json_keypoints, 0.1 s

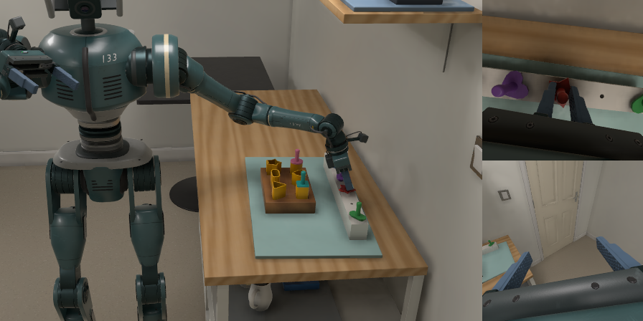R 446 -26 1347, 61 72 -32, 79 -57 23, 110. L 122 769 893, 4 34 -94, 99 -14 -1, 23. Base. Camera 1718 244 1797, -89 10 -45, 10 99 2
{"right": {"points": [373.0, -112.8, 1385.3, 394.9, 10.8, 1331.8, 497.8, -62.6, 1362.0]}, "left": {"points": [117.1, 728.2, 1005.6, 143.9, 765.9, 892.8, 101.0, 772.2, 893.0]}, "base": [0.0, 0.0, 0.000]}

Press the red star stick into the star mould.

{"right": {"points": [373.2, -112.9, 1385.3, 395.1, 10.7, 1331.8, 498.0, -62.8, 1362.0]}, "left": {"points": [116.7, 727.8, 1003.1, 142.3, 765.9, 890.4, 102.4, 771.7, 890.5]}, "base": [0.0, -0.1, 0.000]}
